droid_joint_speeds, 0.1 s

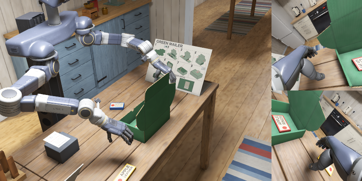R joints 82 86 -106 103 81 -34 9, 479 -317 107, 3 10 -99, 96 26 5, 75, tips 15 2 124, 21 91 126, 4 92 126, -13 92 122, -27 93 108. L joints 45 72 -82 94 50 -64 48, 581 144 156, 4 -16 -99, -100 7 -5, 78, tips 15 0 124, 21 -93 125, 3 -93 126, -12 -93 122, -28 -95 107. Torso joints 536. Base. Camera 905 -1246 959, -29 81 -50, 95 31 -6

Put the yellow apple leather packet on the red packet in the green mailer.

[0.00, -0.16, -0.02, -0.50, -0.26, 0.11, 0.54, 0.22, 0.000, 0.000, 0.000, 0.000, 0.000, 0.000, 0.000, 0.000, 0.000, 0.000, 0.000, 0.000, 0.000, 0.000, 0.000, 0.00, 0.00, 0.00, 0.00, 0.00, 0.00, 0.00, 0.19, 0.000, 0.000, 0.000, 0.000, 0.000, 0.000, 0.000, 0.000, 0.000, 0.000, 0.000, 0.000, 0.000, 0.000, 0.000, 0.000, 0.000, 0.000, 0.00]
